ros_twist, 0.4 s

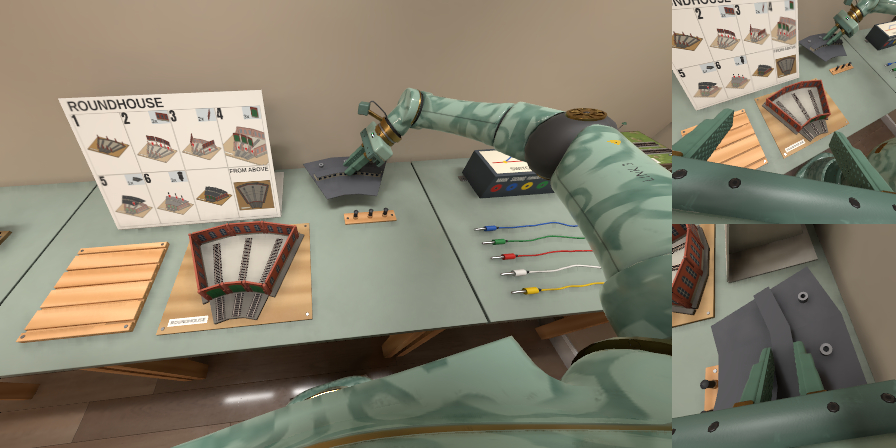R 626 -183 78, 11 67 -74, 99 -16 0, 23. L 338 348 324, 54 -54 -64, -71 -70 -1, 110. Base. Camera 144 -19 475, 59 -16 -79, -25 -97 0

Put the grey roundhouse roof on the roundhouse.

right_twist: {linear: {x: -0.219, y: 0.035, z: 0.040}, angular: {x: 0.00, y: 0.00, z: 0.00}}
right_gripper: {position: 0.015}
left_twist: {linear: {x: 0.000, y: 0.000, z: 0.000}, angular: {x: 0.00, y: 0.00, z: 0.00}}
left_gripper: {position: 0.110}
cmd_vel: {linear: {x: 0.000, y: 0.000}, angular: {z: 0.000}}
